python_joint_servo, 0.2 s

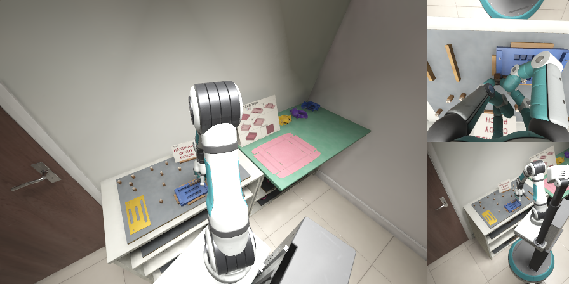R joints 33 22 128 0 30 -55, 403 -221 102, 0 0 -100, 93 38 0, 28, tips 0 28 100, 25 -8 109, 8 8 146, -16 22 108, -11 -5 146. Torso joints 721. Base. Camera -1 125 854, 51 -53 -67, -72 -69 0
arm.servo_j([0.572, 0.380, 2.228, -0.006, 0.530, -0.953])
arm.gripper.move(0.028)
arm.move_thumb(0.000, 0.028, 0.100)
arm.move_index(0.025, -0.008, 0.109)
arm.move_middle(0.008, 0.008, 0.146)
arm.move_ring(-0.016, 0.022, 0.108)
arm.move_little(-0.011, -0.005, 0.146)
torso.move(0.721)
base.move(0.000, 0.000, 0.000)

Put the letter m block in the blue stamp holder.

arm.servo_j([0.504, 0.383, 2.221, 0.012, 0.533, -1.355])
arm.gripper.move(0.013)
arm.move_index(0.026, -0.008, 0.109)
arm.move_middle(0.001, 0.002, 0.142)
arm.move_ring(-0.016, 0.022, 0.109)
arm.move_little(-0.004, 0.000, 0.142)
